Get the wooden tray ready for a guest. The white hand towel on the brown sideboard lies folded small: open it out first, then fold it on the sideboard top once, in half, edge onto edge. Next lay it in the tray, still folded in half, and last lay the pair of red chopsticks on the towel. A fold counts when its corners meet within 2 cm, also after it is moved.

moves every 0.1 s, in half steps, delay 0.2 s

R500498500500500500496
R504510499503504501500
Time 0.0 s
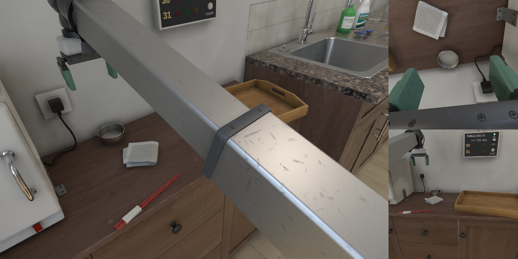C535 R435562394500600500423500437094e451520376

R511530494504510505487
R519560487504518505500
R526584483500524500492
R528598482497528497500
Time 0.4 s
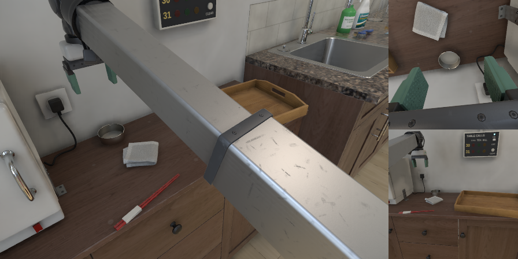C535 R436566394498600502420500440081e452523375

R530600481495530498497
R526584483497526499500
R519564487499520498500
R510534492500510500500
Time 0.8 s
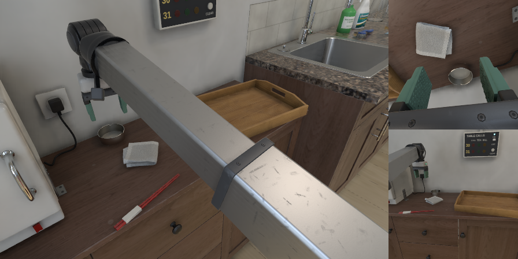C535 R442586390500600500410500457070e457540372

R505514496500504500500
R502500499
hold
hold
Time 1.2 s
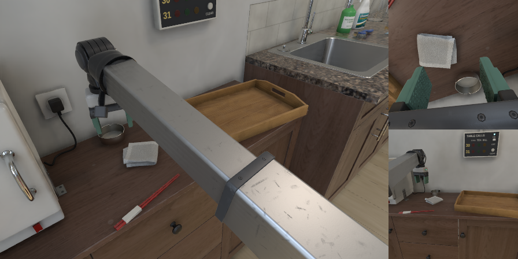C535 R443592388500600500407500463070e460548369

hold
hold
hold
R501496502
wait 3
R496522506500508500495
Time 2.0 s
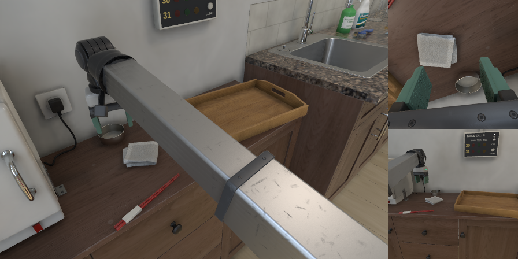C535 R443592389500600500407500463070e460548370

R488550515500516500485
R481580525500524500500
R478592529500530500495
R481586525500528500500
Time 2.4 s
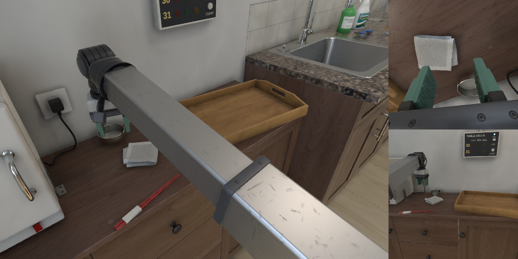C535 R442598390500600500405500470055e459552371

R486562520500520500500
R493530511500510500500
R497508503
R500498500
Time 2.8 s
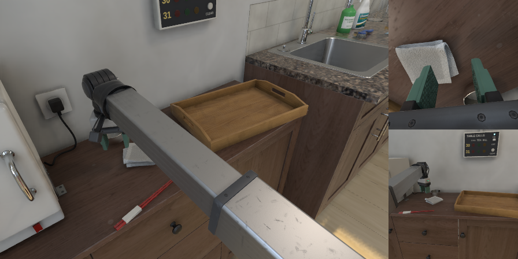C535 R439614395500600500401500486050e455567376

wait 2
R504508518501500491500
R506518536502502482500
R507532557503502472500
R508538561504502469500
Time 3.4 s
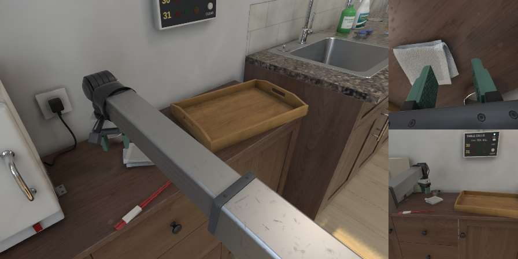C535 R439615396502600500401502487050e454569377

R507540546504502475500
R506538523
R502534506501500496500
R503528501499500498492
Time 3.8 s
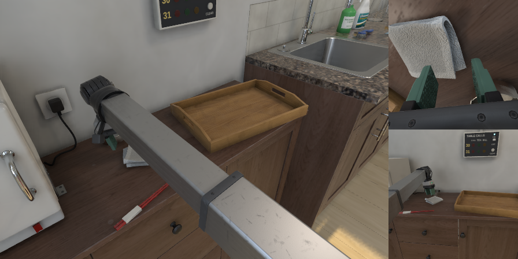C535 R440622407520598502403521489050e446576386

R506512500
R516500503500500500476
R520494504
R520494504501500502484
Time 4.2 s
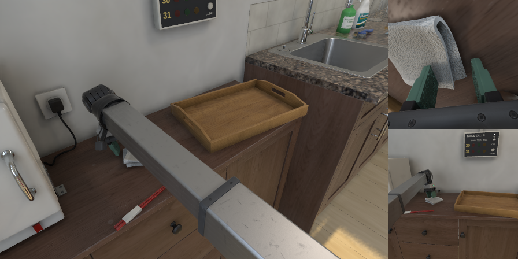C535 R441628408523597502403523489044e446582387

R518494502
R515494501
R509496501
hold
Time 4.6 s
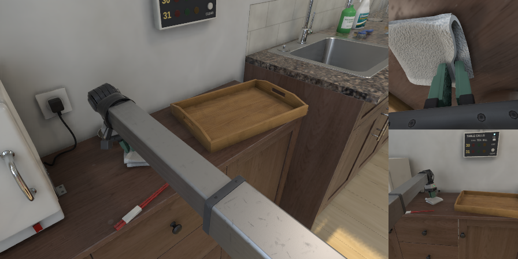C535 R445628408522598503403522489010e450581387

R500498500500500500490
hold
hold
hold
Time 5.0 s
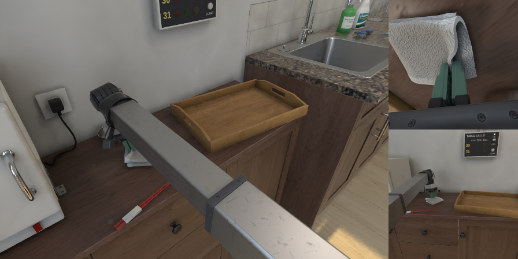C535 R446627408522598503403522489003e451581387

R496496501500500500514
R492496501500500500530
R487496500
R487496500499500498540
R487496500500500500516
R487496500500500500500
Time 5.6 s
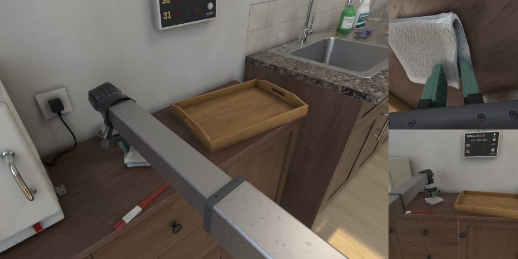C535 R444627408522598503403522489033e450581387

R494504500
R498510501
R500512500
R500508500500500500493
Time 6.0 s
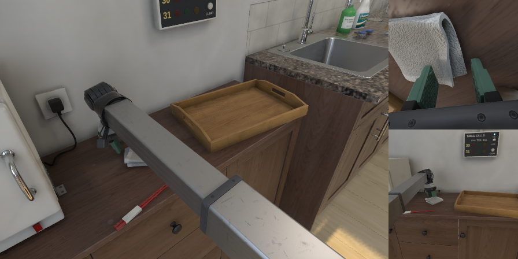C535 R442627408522597503403522489049e447581388

R506504500
R515498501500500500477
R520494504
R520494504500500500490
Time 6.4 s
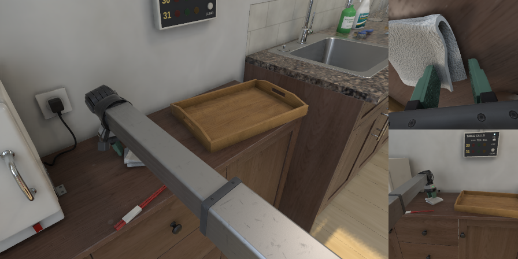C535 R442629408522597503403523489042e448583387

R520494502500500500490
R515494501500500500493
R509496501
hold
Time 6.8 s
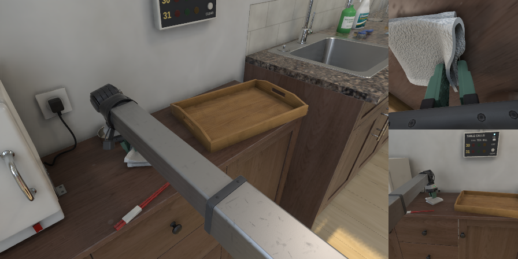C535 R446628408522597503403522489016e451582388

R500498500500500500495
R500498500500500500495
hold
hold
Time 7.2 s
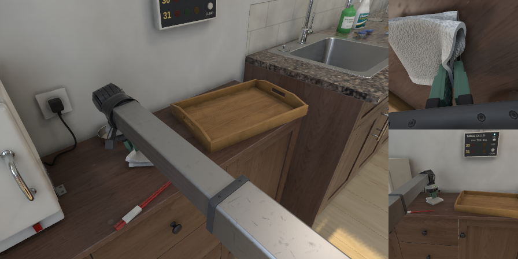C535 R447628409522597503403522489007e452582388

R505474502499500509500
R511448502498500518500
R520416502496500527500
R520402502495498529500
R522388503498496524500
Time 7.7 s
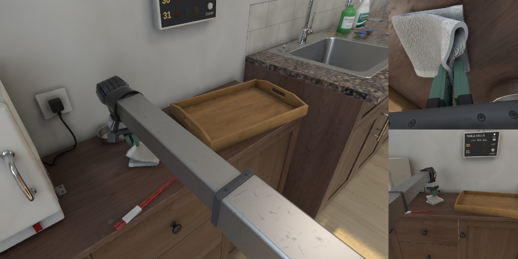C535 R449622409515599502402515489007e456577388

R518386502499494515500
R504382494498490507500
R490390489498484505500
R456418471498474505500
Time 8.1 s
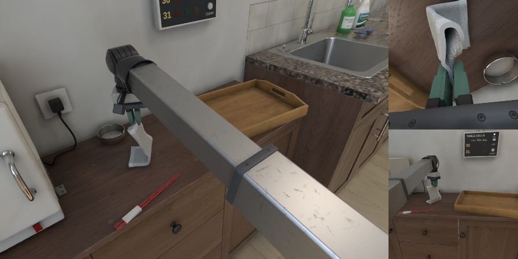C535 R452600409500600500401500486007e467557389

R423448454496464508500
R398476444494460508500
R396488444495460510500
R396496443495460510500
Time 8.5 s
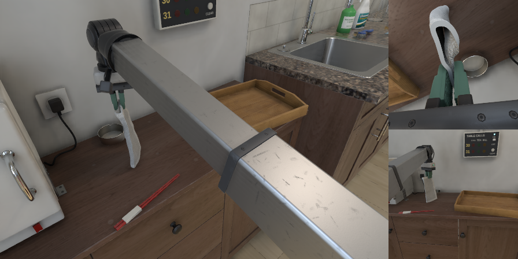C535 R442585403496600498406496466007e461542385

R401496445495462510500
R419496454496468508500
R443496469498476507500
R471498483
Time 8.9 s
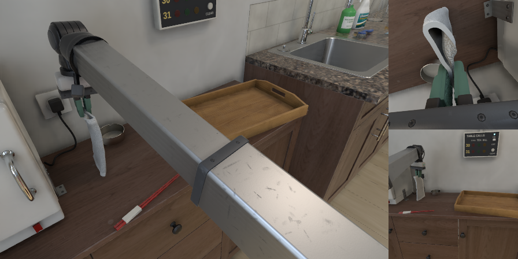C535 R421584392491599493419488443007e444540378

R490498495499496503500
hold
hold
hold
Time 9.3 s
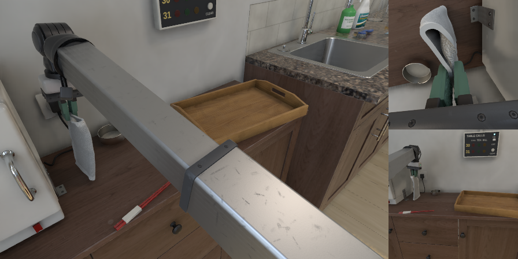C535 R415584389489599492424486437007e438540375

R501498502
hold
hold
hold
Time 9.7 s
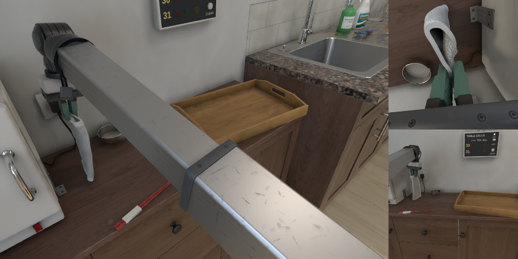C535 R415584389489599491424486437007e438540375

hold
R501498502
hold
hold
